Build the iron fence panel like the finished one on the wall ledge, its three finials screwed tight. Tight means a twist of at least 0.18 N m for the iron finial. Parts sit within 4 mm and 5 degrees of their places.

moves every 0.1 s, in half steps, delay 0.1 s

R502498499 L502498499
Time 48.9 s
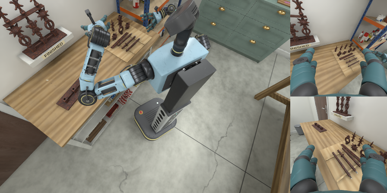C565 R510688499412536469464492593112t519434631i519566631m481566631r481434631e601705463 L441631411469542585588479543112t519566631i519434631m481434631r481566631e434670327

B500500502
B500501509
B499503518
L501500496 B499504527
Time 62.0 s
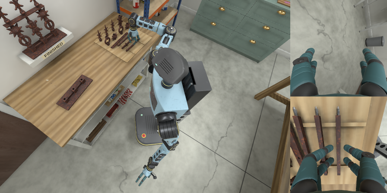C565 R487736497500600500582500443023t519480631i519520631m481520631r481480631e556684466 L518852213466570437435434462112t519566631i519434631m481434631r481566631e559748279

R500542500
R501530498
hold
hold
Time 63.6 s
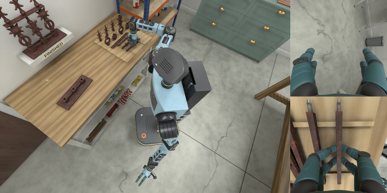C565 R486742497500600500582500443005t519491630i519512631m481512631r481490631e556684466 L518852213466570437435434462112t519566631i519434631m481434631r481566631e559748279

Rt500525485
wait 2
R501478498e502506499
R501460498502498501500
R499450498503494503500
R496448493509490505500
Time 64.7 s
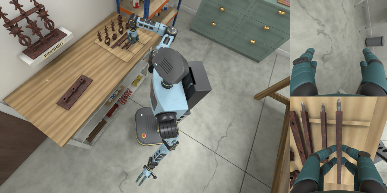C565 R483732495495599510588510453005t519491630i519512631m481512631r481490631e558684465 L518852213466570437435434462112t519566631i519434631m481434631r481566631e559748279

R394462405536460519500e466500515
R387466394534462518500e443498523
R384468389532466518500e424494526
R385470387530470517500e407492527
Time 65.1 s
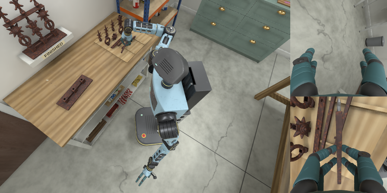C565 R466727481482594528594525476005t519491630i519512631m481512631r481490631e550683468 L518852213466570437435434462112t519566631i519434631m481434631r481566631e559748279

R386470384529472517500e391492525
R386472382527474516500t500524486m500461471
R390472378527474516500
R392474377525476514500
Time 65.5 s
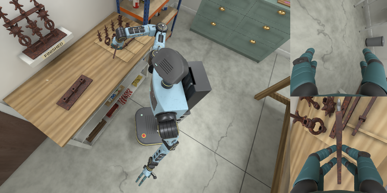C565 R447722464469587539594535496005t519491630i519512631m481512631r481490631e531682472 L518852213466570437435434462112t519566631i519434631m481434631r481566631e559748279

R394474376525476514500
R395474374525478514500
R397474374525478514500
R399474373527480514500e351498440
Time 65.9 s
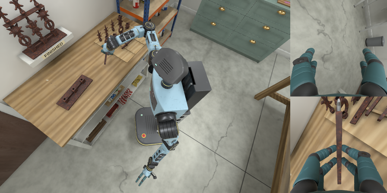C565 R430718445459578546591541513005t519491630i519512631m481512631r481490631e507682469 L518852213466570437435434462112t519566631i519434631m481434631r481566631e559748279

R402476370527480514500
R405474368527480514500
R407474367527480514500
R409474367528480512500
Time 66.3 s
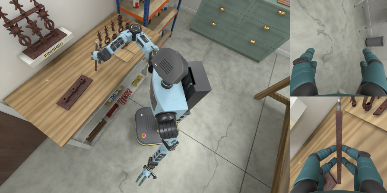C565 R414715425448568552586543528005t519491630i519512631m481512631r481490631e484681456 L518853213466570437435434462112t519566631i519434631m481434631r481566631e559748279

R412476366530480513500
R412474364530480513500
R415474363532480513500
R417474363532480513500
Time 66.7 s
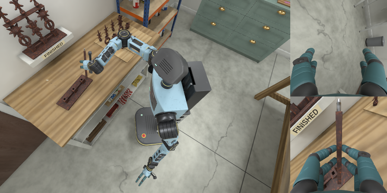C565 R399711404439556556579543543005t519491630i519512631m481512631r481490631e468680437 L518853213466570437435434462112t519566631i519434631m481434631r481566631e559748279

R421476363534480512500
R424476361536480513500
R426478360540478512500
R427478358542476512500
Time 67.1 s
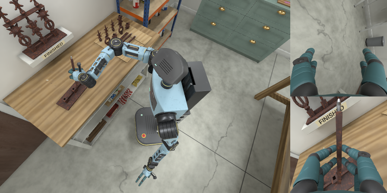C565 R385707382431541559572538558005t519491630i519512631m481512631r481490631e460679414 L518853213466570437435434462112t519566631i519434631m481434631r481566631e559748279

R431480359549474512500
R438482363552472513500
R448486379555470512500t500523487i500461470m500461470 L501498502500500500500
R461490399557470512500
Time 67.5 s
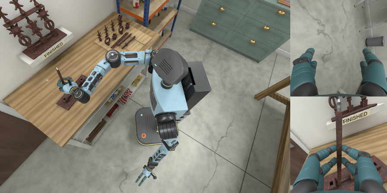C565 R374705360421522557561524575005t519491630i519512631m481512631r481490631e461681388 L518853213466570437435434462112t519566631i519434631m481434631r481566631e559748279

R473498430551472511500
R485504458545476509500
R491518481532484505500
R497528495520490502500
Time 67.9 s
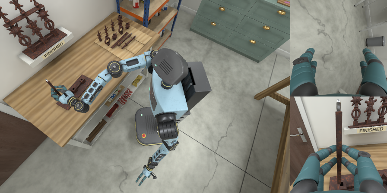C565 R369704348413503549549505587005t519490630i519512631m481512631r481490631e463685380 L518853213466570437435434462112t519566631i519434631m481434631r481566631e559748279

R499524502
R501516504
hold
R501500504
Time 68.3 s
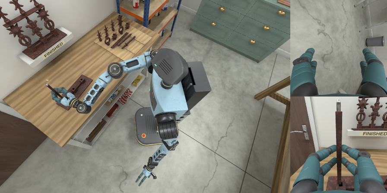C565 R369708347411500546546499589005t519490630i519512631m481512631r481490631e464687380 L518853213466570437435434462112t519566631i519434631m481434631r481566631e559748279

hold
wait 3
R503496505
R504496507
hold
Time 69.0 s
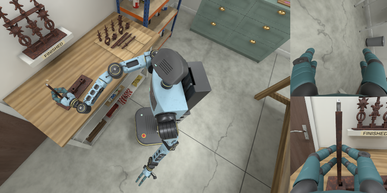C565 R369708347411500546546499589005t519490630i519512631m481512631r481490631e464687380 L518853213466570437435434462112t519566631i519434631m481434631r481566631e559748279

hold
hold
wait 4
R505504504
R505510506498502499500
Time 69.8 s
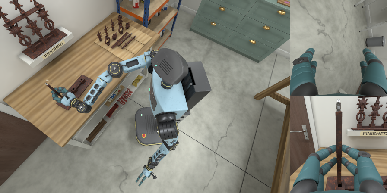C565 R369708348411500546546499589005t519490630i519512631m481512631r481490631e463687381 L518853213466570437435434462112t519566631i519434631m481434631r481566631e559748279

R505516506t500523488
R505522506
R503528503
R503534503
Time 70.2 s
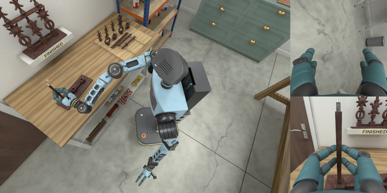C565 R369711348412500547547500588005t518490630i519511631m481512631r481490631e464689380 L518853213466570437435434462112t519566631i519434631m481434631r481566631e559748279

R503538503
R504536501
R504526501
hold
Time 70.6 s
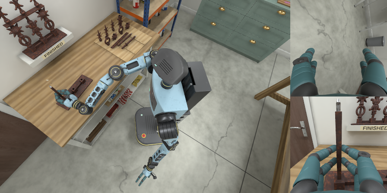C565 R369717348412500547547500588005t518490630i519511631m481511631r481490631e465693378 L518853213466570437435434462112t519566631i519434631m481434631r481566631e559748279

R503506503
hold
hold
hold
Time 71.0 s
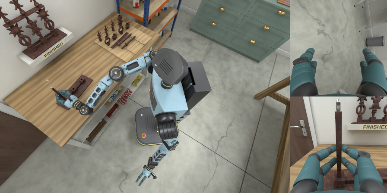C565 R369718348412500547547500588005t518490630i519511631m481511631r481490631e465693378 L518853213466570437435434462112t519566631i519434631m481434631r481566631e559748279

Rt500518492i500468480m500468480r500529482
Rt500506498i500488495m500488495r500511495
Rt500499500i500501500m500501500r500499500
Rt500497500i500503500m500503500r500497500
Rt500496500i500505500m500505500r500496500
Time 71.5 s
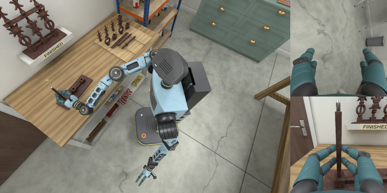C565 R369718348412500547547500588009t518488631i519513631m481513631r481488631e465693378 L518853213466570437435434462112t519566631i519434631m481434631r481566631e559748279

Rt500491500i500509500m500509500r500490500
Ri500507500m500507500r500492500
Rt500495500i500504500m500504500
hold
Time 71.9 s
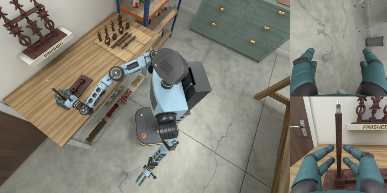C565 R369718348412500547547500588025t518480631i519521631m481521631r481480631e465693378 L518853213466570437435434462112t519566631i519434631m481434631r481566631e559748279

hold
R504498499
R521498492
R540498483e496482507
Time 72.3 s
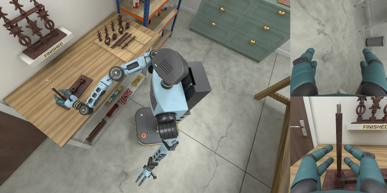C565 R370718348412500547547500588026t518479631i519521631m481521631r481479631e465693378 L518853213466570437435434462112t519566631i519434631m481434631r481566631e559748279

R557498477494502500500
R564500481488506499500i500499500m500499500r500501500
R562502508473514492500
R558506546460522488500t500501500i500498500m500498500r500502500
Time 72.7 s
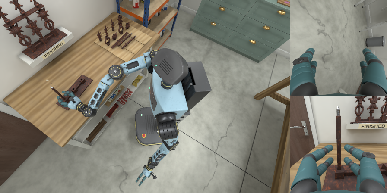C565 R378719345412503548548503588026t518479631i519521631m481521631r481479631e464690380 L518853213466570437435434462112t519566631i519434631m481434631r481566631e559748279

R550508592453526484500i500499500m500499500r500501500 L500498500
R546512630451528484500
R545510653454528485500
R549508662458528486500
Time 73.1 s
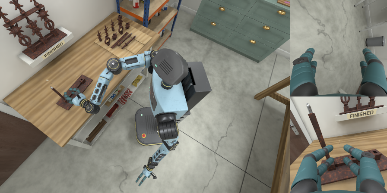C565 R386721358420522556559519578024t518480631i519520631m481520631r481480631e460686398 L518853213466570437435434462112t519566631i519434631m481434631r481566631e559748279

R552506665462528487500
R556506664464528487500
R560506665466526488500
R563506664468526489500
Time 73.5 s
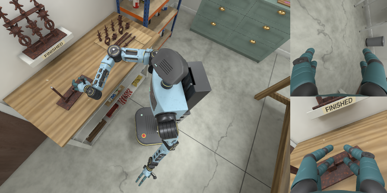C565 R394723383430539559571529564024t518480631i519520631m481520631r481480631e462685423 L518853213466570437435434462112t519566631i519434631m481434631r481566631e559748279

R568506661470524489500
R570504660470526489500
R575502657470526487500
R580502656472526488500
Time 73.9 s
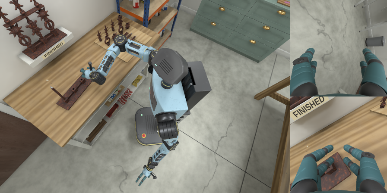C565 R404724408440553559580534550024t518480631i519520631m481520631r481480631e474685445 L518852213466570437435434462112t519566631i519434631m481434631r481566631e559748279

R583502653472526488500
R588500650472526490500
R590500649472526490500
R593500648472526490500
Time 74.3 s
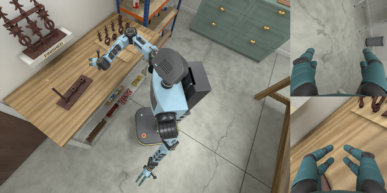C565 R417725432451566557587536533024t518480631i519520631m481520631r481480631e493684463 L518852213466570437435434462112t519566631i519434631m481434631r481566631e559748279

R596500644472526490500
R598498643472526490500
R601498640472528490500
R604498636470530489500e643496518
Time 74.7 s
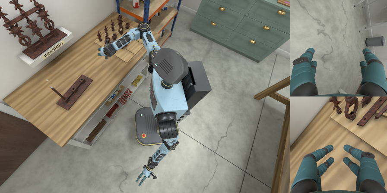C565 R432725455463577552593534516024t518480631i519520631m481520631r481480631e517682471 L518852213466570437435434462112t519566631i519434631m481434631r481566631e559748279

R607498635470530489500e633502507
R608500631468532489500e623510494
R610502630466534488500e610512488
R613504627464536487500e592512485
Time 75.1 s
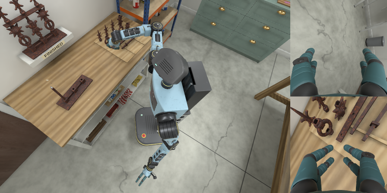C565 R448725476475587543595530495024t518480631i519520631m481520631r481480631e538683472 L518852213466570437435434462112t519566631i519434631m481434631r481566631e559748279

R612506624460538486500e571510485
R610508617456542487500e551508488
R600512602454546487500e527506493
R586516585454546487500
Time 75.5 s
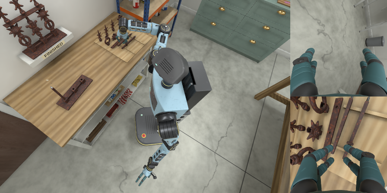C565 R466727495489596526593519469024t518480631i519520631m481520631r481480631e547684469 L518852213466570437435434462112t519566631i519434631m481434631r481566631e559748279

R562518560458542488500
R539522538464536489500
R522530519475526493500
R510534507487516496500
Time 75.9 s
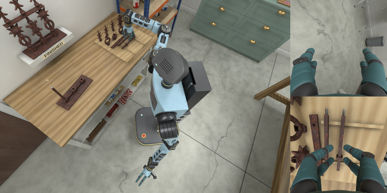C565 R476730504499600504584503446024t518480631i519520631m481520631r481480631e545684470 L518852213466570437435434462112t519566631i519434631m481434631r481566631e559748279

R504528501494508498500
hold
hold
hold
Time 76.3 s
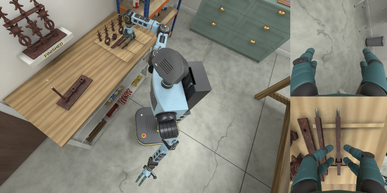C565 R477735505500600500582500442024t518480631i519520631m481520631r481480631e545684470 L518852213466570437435434462112t519566631i519434631m481434631r481566631e559748279

hold
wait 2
R499498496
R498498493
hold
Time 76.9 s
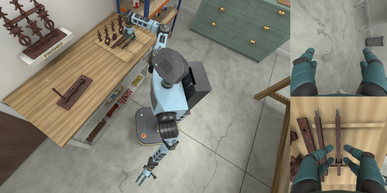C565 R477735505500600500581500442024t518480631i519520631m481520631r481480631e545684470 L518852213466570437435434462112t519566631i519434631m481434631r481566631e559748279

hold
hold
hold
R501514498
R501530498
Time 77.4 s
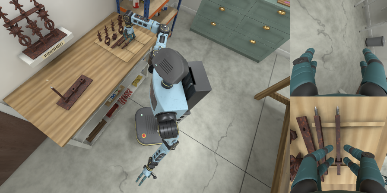C565 R476735505500600500581500442024t518480631i519520631m481520631r481480631e545684470 L518852213466570437435434462112t519566631i519434631m481434631r481566631e559748279

R501542498
R501542498
R501530498
hold
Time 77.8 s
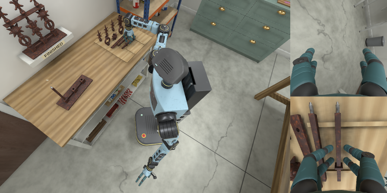C565 R476742505500600500581500442024t518480631i519520631m481520631r481480631e545684470 L518852213466570437435434462112t519566631i519434631m481434631r481566631e559748279

hold
Rt500505500i500494500m500494500r500505500
hold
Rt500505500i500494500m500494500r500505500
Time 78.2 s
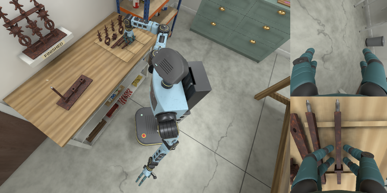C565 R476742505500600500581500442016t518484631i519516631m481516631r481483631e545684470 L518852213466570437435434462112t519566631i519434631m481434631r481566631e559748279

Rt500505500i500494500m500494500r500505500
Rt500505500i500494500m500494500r500505500
Rt500503500i500494500m500494500r500505500
Rt500505498i500491496m500491496r500508497
Rt500516492i500476487m500476487r500523488
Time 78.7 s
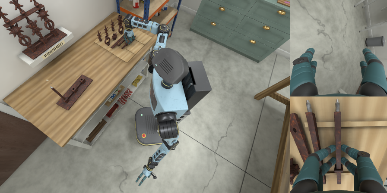C565 R476742504500600500581500442008t518487632i519511632m481512632r481487632e545684470 L518852213466570437435434462112t519566631i519434631m481434631r481566631e559748279

Rt500525486i500465475m500465475r500535476
Rt500526483i500462471m500462471r500538472
Rt500526484i500463472m500463472r500537473
Rt500525485
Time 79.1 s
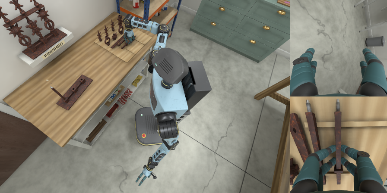C565 R476743505500600500581500442005t518489630i519510631m481510631r481489631e545685470 L518852213466570437435434462112t519566631i519434631m481434631r481566631e559748279

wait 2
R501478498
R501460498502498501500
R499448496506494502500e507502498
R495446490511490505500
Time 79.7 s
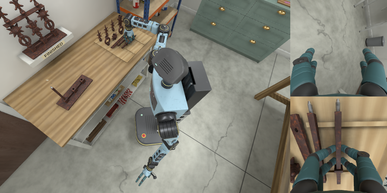C565 R476739505500600500582500442005t518489630i519510631m481510631r481489631e545684470 L518852213466570437435434462112t519566631i519434631m481434631r481566631e559748279

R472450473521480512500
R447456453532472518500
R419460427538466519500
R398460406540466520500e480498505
